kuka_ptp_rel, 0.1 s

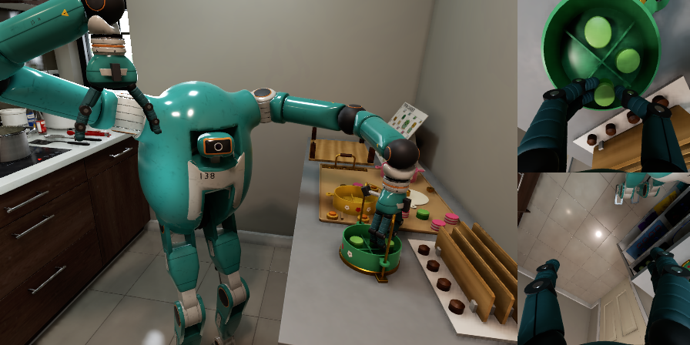R joints 109 95 -56 119 129 -113 -31, 288 -301 356, 0 0 -100, 0 100 0, 126, tips 0 -75 146, 12 74 147, -12 74 147. L joints 86 49 -72 64 -90 87 128, 587 246 69, 0 0 -100, -8 100 0, 23, tips 0 23 145, 12 -14 146, -12 -20 146. Torso joints 481. Base. Camera 984 -420 519, -77 52 -36, 55 83 3

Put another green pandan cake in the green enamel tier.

L: PTP_REL {A1 -0.46, A2 -0.21, A3 -0.15, A4 -0.15, A5 -0.22, A6 -0.54, A7 -0.06}
L: GRIP(8.6)
